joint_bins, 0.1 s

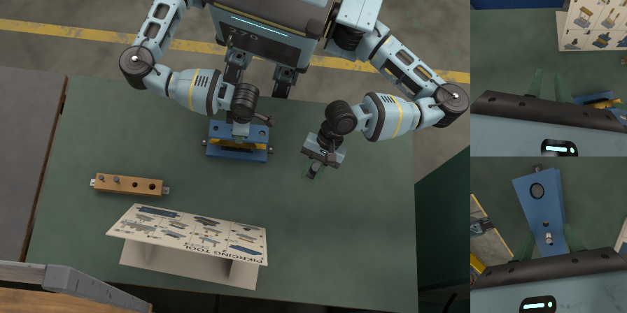R joints 103 8 -85 105 -94 95 -9, 372 39 996, 1 0 -100, 97 25 0, 56. L joints 105 70 -80 134 -116 78 61, 460 281 1066, 57 -6 -82, -9 -100 0, 25. Torso joints 468. Base. Camera 946 157 2349, -34 -7 -94, -35 94 5

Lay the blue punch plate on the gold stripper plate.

125 128 125 128 124 125 128 106 128 128 128 128 128 128 128 57 128 128 128 128
